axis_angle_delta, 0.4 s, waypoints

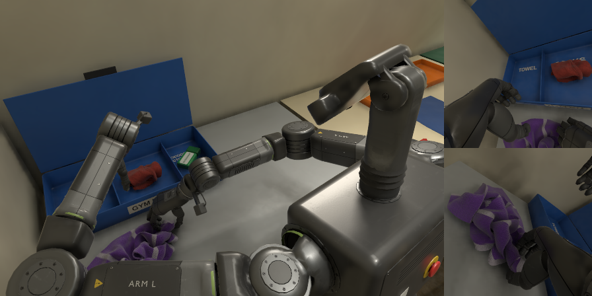R 470 245 19, 5 11 -99, 44 89 12, 39, tips 15 16 124, 21 70 125, 5 70 125, -12 68 122, -27 71 109. L 534 331 201, -8 -5 -100, -88 -47 9, 50, tips 15 -14 124, 21 -79 125, 4 -80 125, -12 -80 122, -28 -82 110. Base. Camera -94 411 777, 64 -43 -64, -57 -82 -3

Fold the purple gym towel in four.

right position: 0.4 0.5 -0.7; rotation: 0.88 -0.46 -0.08 3.2; gripper: 2.4; thumb: 0.0 0.8 0.0; index: 0.0 -0.8 0.1; middle: -0.1 -0.8 0.0; ring: 0.0 -0.8 0.0; little: 0.0 -0.8 0.0
left position: 0.0 0.0 0.0; gripper: 5.1; thumb: 0.0 0.0 0.0; ring: 0.0 0.0 0.0; little: 0.0 0.1 0.0
base: 0.0 0.0 0.0
